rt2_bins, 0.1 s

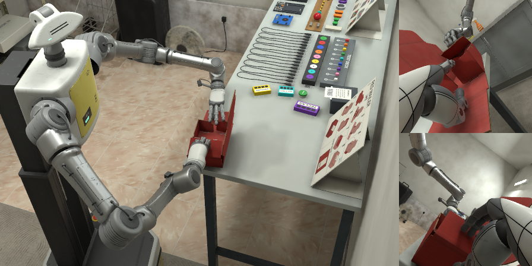R 510 48 908, 9 64 -77, 11 76 64, 55, tips 13 15 134, 25 87 136, 7 87 136, -11 87 132. L 533 361 810, 7 -43 -90, -7 90 -44, 73, tips 25 -76 105, 34 -161 96, 7 -168 107, -25 -165 92. Base. Camera 742 -1289 2240, -13 73 -67, 99 13 -4

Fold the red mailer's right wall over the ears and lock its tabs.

0 128 131 127 128 128 128 119 128 128 128 128 128 128 128 128 128 128 128 128 128 128 128 128 128 128 59 128 128 128 128 128 128 128 128 128 128 128 128 128 128 128
